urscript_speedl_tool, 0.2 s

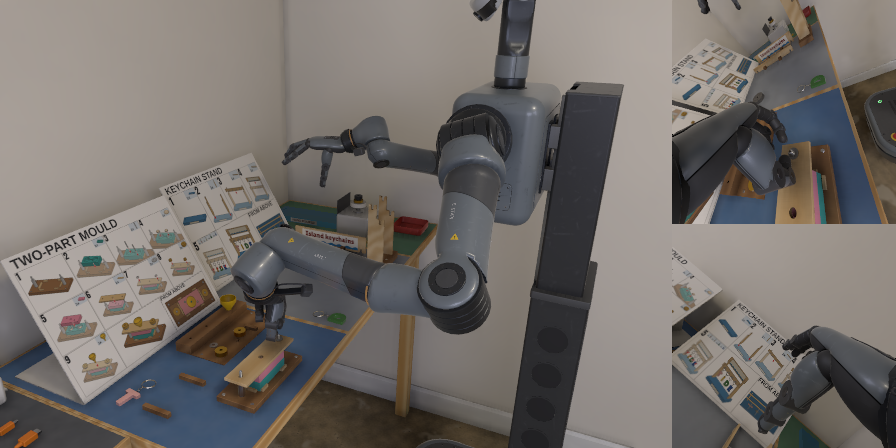R -83 409 1460, -49 86 11, -84 -50 19, 96, tips 17 -13 122, 29 106 123, 6 107 125, -18 107 121. L -123 615 967, 0 100 0, 2 0 -100, 9, tips 17 -28 107, 25 -64 109, 6 -43 75, -13 -40 67. Camera 682, 0 36 93, 100 -1 0

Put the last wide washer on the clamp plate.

speedl(in_tool([0.000, 0.000, 0.000, 0.00, 0.00, 0.00]), a=5) # right
rq_move(0) # right
set_thumb([0.000, 0.000, 0.000]) # right
set_index([0.000, 0.000, 0.000]) # right
set_middle([0.000, 0.000, 0.000]) # right
set_ring([0.000, 0.000, 0.000]) # right
speedl(in_tool([-0.121, -0.038, -0.004, 0.05, -0.12, 0.32]), a=5) # left
rq_move(232) # left
set_thumb([0.000, 0.000, 0.000]) # left
set_index([0.000, 0.000, 0.000]) # left
set_middle([0.000, 0.000, 0.000]) # left
set_ring([0.000, 0.000, 0.000]) # left
